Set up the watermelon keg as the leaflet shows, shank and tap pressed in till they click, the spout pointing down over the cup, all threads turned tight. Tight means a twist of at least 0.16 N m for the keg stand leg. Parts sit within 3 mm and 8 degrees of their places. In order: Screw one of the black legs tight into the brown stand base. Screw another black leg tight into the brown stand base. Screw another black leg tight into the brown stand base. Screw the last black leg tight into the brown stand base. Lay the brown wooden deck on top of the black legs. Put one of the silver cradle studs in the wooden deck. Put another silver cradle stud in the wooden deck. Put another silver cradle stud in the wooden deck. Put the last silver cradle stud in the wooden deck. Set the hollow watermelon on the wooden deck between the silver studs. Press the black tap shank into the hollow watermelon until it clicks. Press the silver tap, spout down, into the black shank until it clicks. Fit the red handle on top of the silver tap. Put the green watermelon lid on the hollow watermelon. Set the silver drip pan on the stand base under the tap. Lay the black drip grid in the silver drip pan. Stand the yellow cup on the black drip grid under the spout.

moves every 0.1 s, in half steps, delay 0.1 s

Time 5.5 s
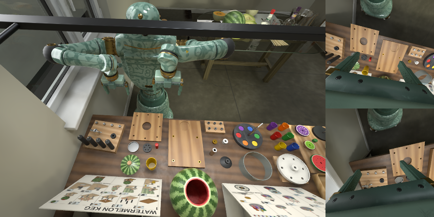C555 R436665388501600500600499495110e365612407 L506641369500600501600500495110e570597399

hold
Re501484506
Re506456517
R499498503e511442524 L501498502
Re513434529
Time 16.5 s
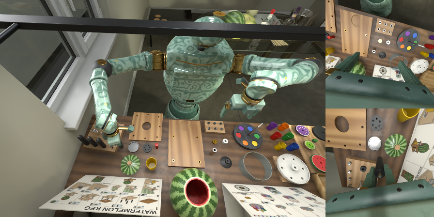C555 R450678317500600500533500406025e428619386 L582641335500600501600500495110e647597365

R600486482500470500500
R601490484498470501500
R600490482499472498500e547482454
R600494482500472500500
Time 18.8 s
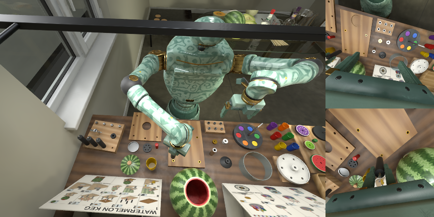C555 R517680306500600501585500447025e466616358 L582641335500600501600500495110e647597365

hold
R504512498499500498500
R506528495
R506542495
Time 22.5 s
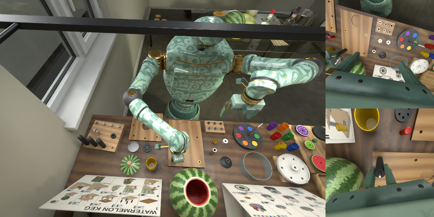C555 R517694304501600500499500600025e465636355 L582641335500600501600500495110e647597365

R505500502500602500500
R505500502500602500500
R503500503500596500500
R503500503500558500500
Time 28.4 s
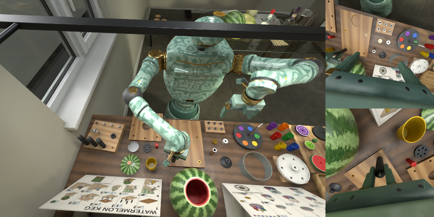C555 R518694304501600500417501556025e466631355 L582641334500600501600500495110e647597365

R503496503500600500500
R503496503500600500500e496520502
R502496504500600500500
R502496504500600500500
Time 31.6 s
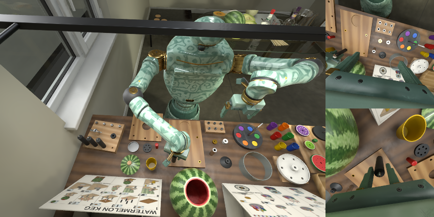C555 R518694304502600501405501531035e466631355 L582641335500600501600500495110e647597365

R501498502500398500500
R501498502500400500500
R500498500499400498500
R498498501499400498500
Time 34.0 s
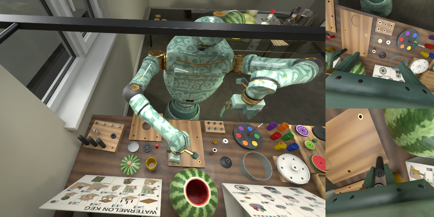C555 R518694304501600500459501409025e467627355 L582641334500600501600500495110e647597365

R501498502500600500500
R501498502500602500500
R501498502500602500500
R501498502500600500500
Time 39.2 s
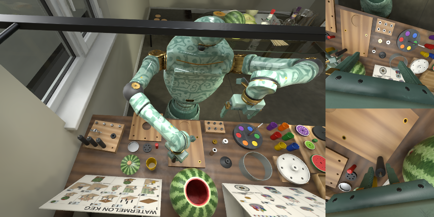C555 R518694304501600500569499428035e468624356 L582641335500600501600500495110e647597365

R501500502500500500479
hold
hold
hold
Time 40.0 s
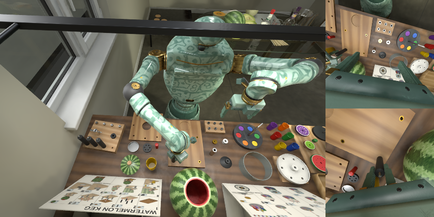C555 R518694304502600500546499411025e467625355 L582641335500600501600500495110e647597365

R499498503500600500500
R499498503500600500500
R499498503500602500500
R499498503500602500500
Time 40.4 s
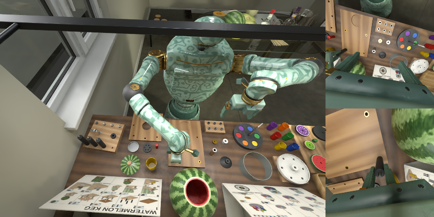C555 R518694304502600500472501404025e467626355 L582641334500600501600500495110e647597365

R499498503500602500500
R499498503500602500500
R499498503500600500500
R499498503500600500500
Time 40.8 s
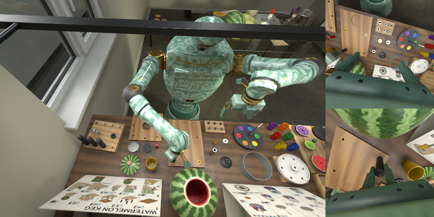C555 R518694304501600500413501451025e466628355 L582641334500600501600500495110e647597365

R502498504500602500500
R502498504500602500500
R502498504500602500500
R502498504500602500500
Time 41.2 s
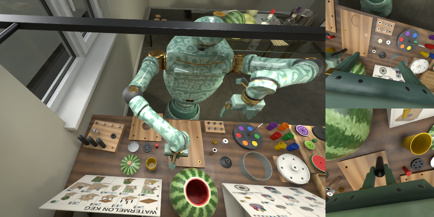C555 R518694304501600500403501526025e466630355 L582641334500600501600500495110e647597365

R502498504500600500500
R502498504500600500500
R502498504500602500500e497520499
R502498504500602500500
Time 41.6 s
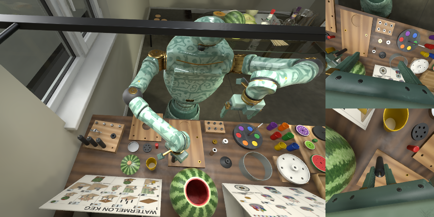C555 R518694304501600500449500586025e465633355 L582641334500600501600500495110e647597365

R503498503500598500500
R503498503500580500500
R503498503500558500500
R503498501500546500500
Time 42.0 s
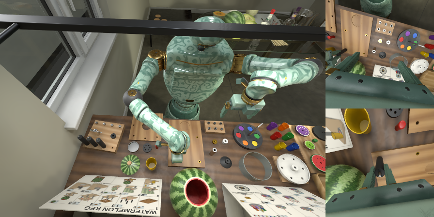C555 R518694304501600500507499600025e465636355 L582641334500600501600500495110e647597365

R503496501500542500500
R503496503500542500500
R503496503500542500500
R503496503500532500500
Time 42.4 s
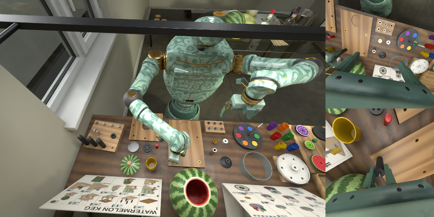C555 R518694304501600500537499593025e465637355 L582641334500600501600500495110e647597365

R503496501500522500500
R501498502500498500500
hold
hold
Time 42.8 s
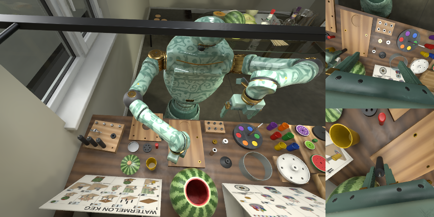C555 R518694304501600501542499591025e465637355 L582641335500600501600500495110e647597365

hold
hold
R501498502500498500519
hold
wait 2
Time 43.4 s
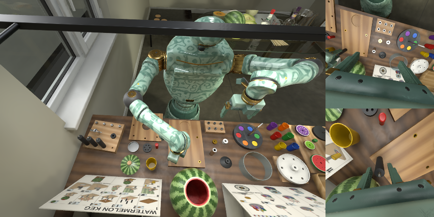C555 R518694304501600501541499591044e465637355 L582641335500600501600500495110e647597365

hold
R500482500 L514502498492504502500
R498460501 L532504492482512504500
R485440505500502500500 L553508486470520507500
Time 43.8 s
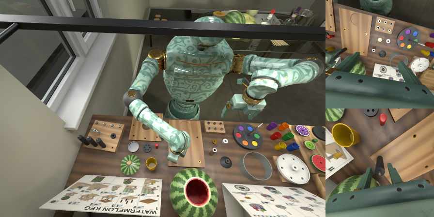C555 R518690304501600500541499591044e465635355 L585642334498600495600501491110e651600366

R465428510500506500500 L572512480458528509500
R436440514500510500500 L580512478454530510500
R410462520500514500500 L578512479454530510500
R397474521500516500500 L560508483463524506500
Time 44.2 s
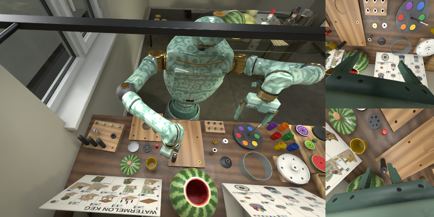C555 R504678307502600500547500588044e454628361 L602645329485592463595502468110e672616377

R395478520503516501500 L541504490476516505500
R393482521503516501500 L522502494487508501500
R393486521501516502500 L508502498496502500500
R391492522500516500500
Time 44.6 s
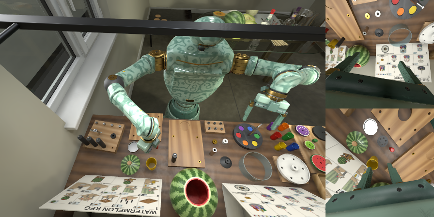C555 R481673311501600500558500582044e440626371 L608646327480587454592500460110e679622384

R393494521500514500500
R393494521501514502500
R395496520501516502500
R395498520501516502500
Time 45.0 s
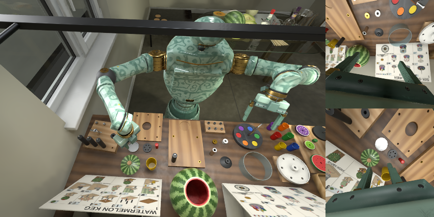C555 R457672315501600499567500575044e429626383 L608646327480587454592500461110e679622384

R393502521501516502500
R395508520500516500500
R395510520500516500500
R397514519501514502500
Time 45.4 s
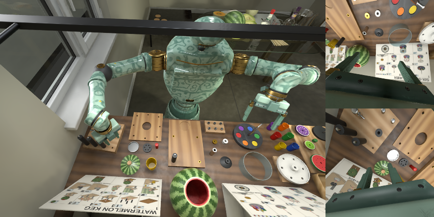C555 R433674319502600499575499566044e423628391 L608646327480587454592500461110e679622384

R403514519501514502500
R423512516499512503500
R448508511499508503500
R472502506
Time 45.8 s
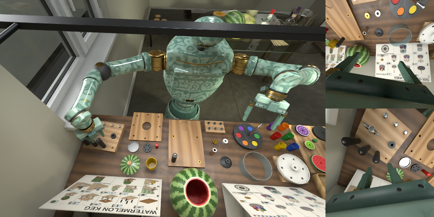C555 R416677322501600499581500559044e421629395 L608646327481587454592500461110e679622384

hold
R500498500
hold
R500500500
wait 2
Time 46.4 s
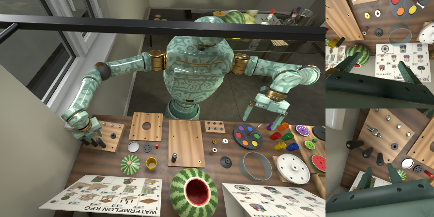C555 R415677322500600499581500559044e421629395 L608646327481587454592500461110e679622384

hold
R500500500
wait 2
R502514504
R503532505499502498500
R500546504
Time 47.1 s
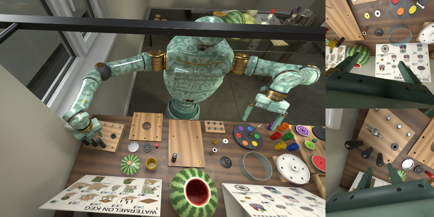C555 R415680323500600499581500559044e421630395 L608646327481587454592500461110e679622384

R502554504
R502548504
R501532502
R500516500
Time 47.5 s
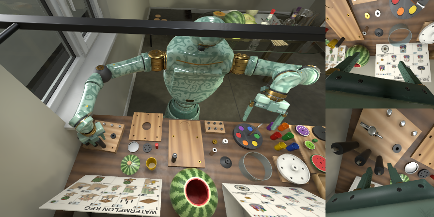C555 R415691323501600499581500558044e420635396 L608646327481587454592500461110e679622384

hold
hold
R501498502500500500470
hold
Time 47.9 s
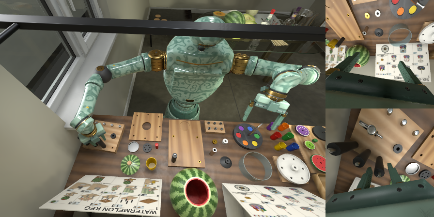C555 R415692323501600499581500558044e420635396 L608646327481587454592500461110e679622384

hold
hold
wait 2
R498478501
R503460501500496500500
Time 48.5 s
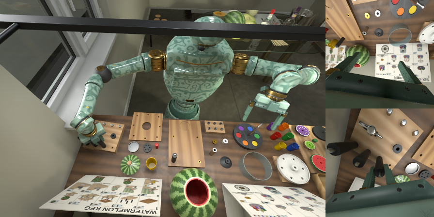C555 R415690323501600499581500558025e420635396 L608646327481587454592500461110e679622384

R525460506500476500500 L501498502
R548470513500454500500
R559482517502442499500
R563492517502436499500e497488508
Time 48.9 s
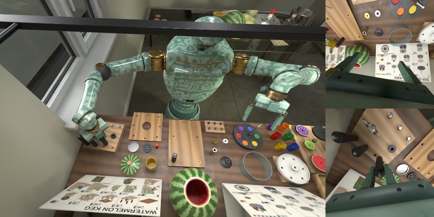C555 R423683325501600499560500580025e419632398 L608645327481587454592500461110e679622384

R565496516502434499500
R565494516501434497500
R565496516501436497500
R565496516502436499500
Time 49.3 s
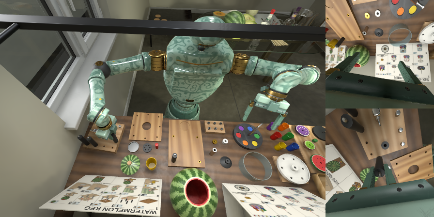C555 R438683329501600500514500599025e419631399 L608645327481587454592500461110e679622384

R565496516500436500500
R565496516500436500500
R564496514502436499500
R563496513502434499500
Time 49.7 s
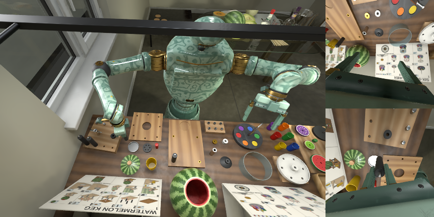C555 R452682332500600501465499593025e420630397 L608645327481587454592500461110e679622384

R566494509499434498500
R566494505499436498500e513484476
R565494498502436499500
R565496492502436499500
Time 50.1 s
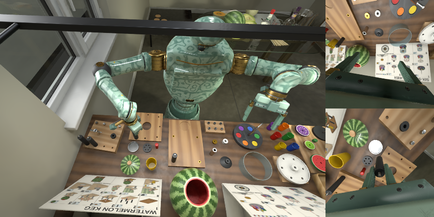C555 R467681333500600501423499564025e424627391 L608645327481587454592500461110e679622384

R564496490500436500500
R564496490499436498500
R564494490499436498500
R564494490500436500500
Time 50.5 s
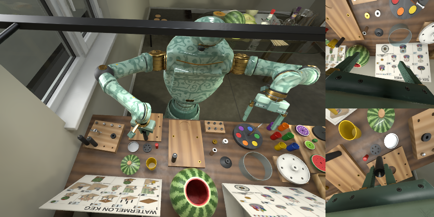C555 R481681331499600501402499519025e430624382 L608645327481587454592500461110e679622384

R564494490500436500500
R564496490499436498500
R564496490499436498500
R565496492499436498500
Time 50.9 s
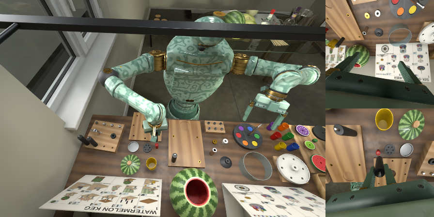C555 R496680329499600500405499470025e439622373 L608645327481587454592500461110e679622384

R566494489499436498500
R566494489500436500500
R563496488500436500500
R561496485499436498500
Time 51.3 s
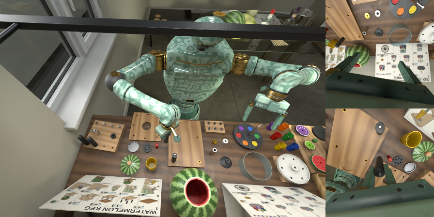C555 R510679326499600500431500427025e449619365 L608646327481587454592500461110e679622384

R561496479499436498500
R559496475500434500500
R557496471500434500500
R556494468499436498500
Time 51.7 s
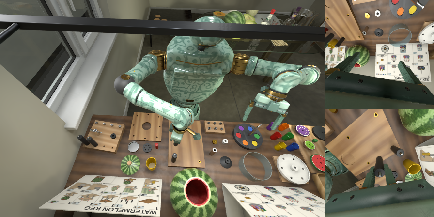C555 R524679321500600500475500403025e462617359 L608646327481587454592500461110e679622384

R555494466499436498500
R556496468500436500500
R557496467498436501500
R557494465497434499500
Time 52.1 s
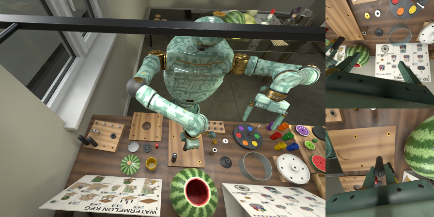C555 R537678313501600500524500403025e477617355 L608646327481587454592500461110e679622384

R555494466499434498500
R555496466500436500500
R555496466500438500500
R552494469500442500500
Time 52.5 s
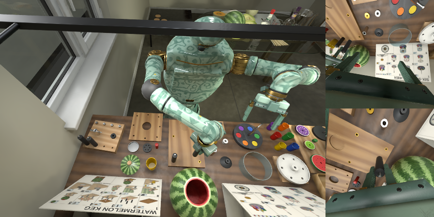C555 R548677307501600501563500423025e489617353 L608645327481587454592500461110e679622384

R538496478498454501500
R525498486498470501500
R510498493499486498500
hold
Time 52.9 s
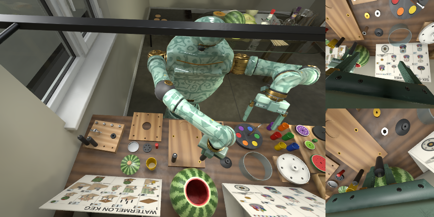C555 R555677302501600501584499446025e503620354 L608646327481587454592500461110e679622384

hold
hold
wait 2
R501514502
R503532503500498500500
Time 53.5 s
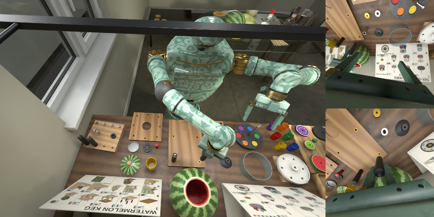C555 R555677302502600500584499445025e503620353 L608645327481587454592500461110e679622384

R504550505
R503558505
R500546504
R499530503
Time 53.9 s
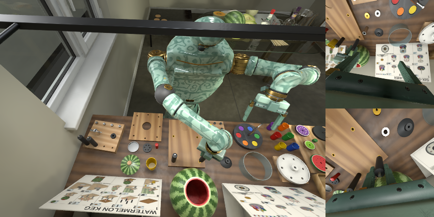C555 R556689303502600501584499446025e502626352 L608646327481587454592500461110e679622384

R501518502
R501512502
R501510502
R500510500
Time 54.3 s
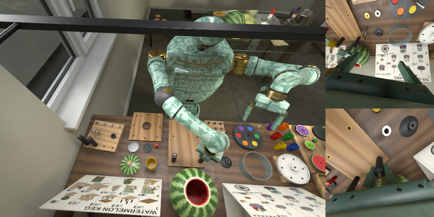C555 R556693303502600501584499446025e502628352 L608645327481587454592500461110e679622384

R501506502
hold
hold
R501498502500542500500
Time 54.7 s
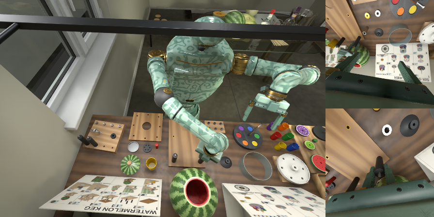C555 R556694303502600500584499446025e502629352 L608646327481587454592500461110e679622384

R501498502500586500500
R501498502500600500500
R501498502500600500500
R501498502500600500500
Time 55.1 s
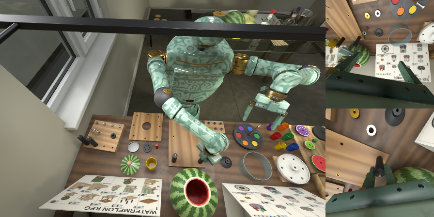C555 R556694303502600500546499411025e502629352 L608645327481587454592500461110e679622384

R503498501500602500500
R503498501500602500500
R503498501500600500500
R503498501499600498500
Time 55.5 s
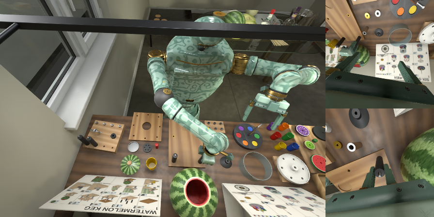C555 R556694303501600500462501408025e502630352 L608645327481587454592500461110e679622384

R502498499499602498500
R502498499499602498500
R502498499499600498500
R502498499499600498500
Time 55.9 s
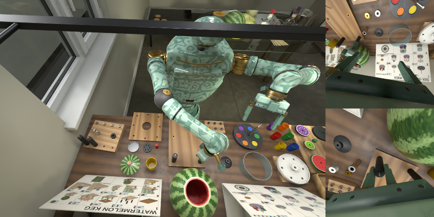C555 R556694303501600501408501461025e502631352 L608645327481587454592500461110e679622384

R502498499497600499500
R502498499497602499500
R502498499497602499500
R502498499497600499500
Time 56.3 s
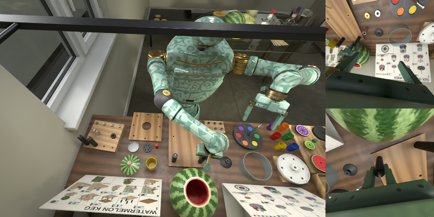C555 R556694303501600501407501537025e502632351 L608646327481587454592500461110e679622384

R501498497497600499500
R500498500497602499500e497512497
R500496500497602499500
R500496500497600499500
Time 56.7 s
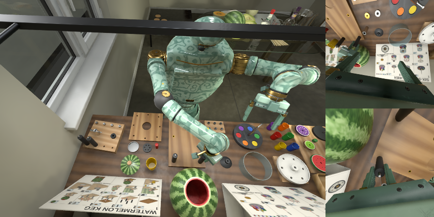C555 R556694303501600501460500592025e501634351 L608646327481587454592500461110e679622384

R500496500497600499500
R500496500497600499500
R500496500497600499500
R500496500497602499500
